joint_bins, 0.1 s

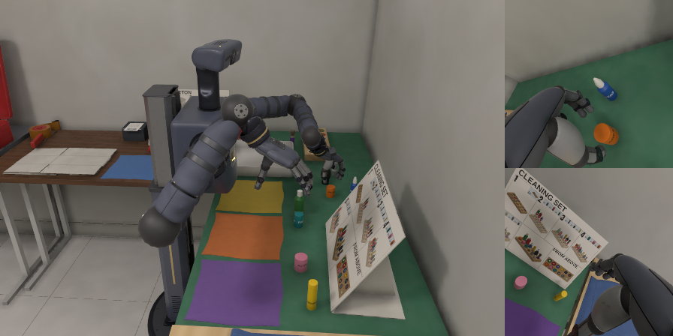R joints 113 100 -56 124 -76 106 -153, 299 -419 356, 0 0 -100, 100 0 0, 96, tips 15 -12 123, 21 106 124, 4 106 125, -13 107 122, -28 104 102. L joints 85 37 -93 120 50 -104 115, 493 148 82, 0 0 -100, -82 -57 0, 53, tips 15 -13 125, 23 -82 125, 7 -82 125, -10 -40 66, -22 -39 60. Torso joints 601. Base. Camera 299 -1293 842, -7 89 -45, 100 8 -1

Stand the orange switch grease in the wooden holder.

128 128 128 128 128 128 128 255 128 128 128 128 128 128 128 128 128 128 128 128 128 128 128 125 127 126 126 124 130 129 114 128 120 127 128 132 128 128 131 127 128 128 128 128 128 128 128 128 128 128
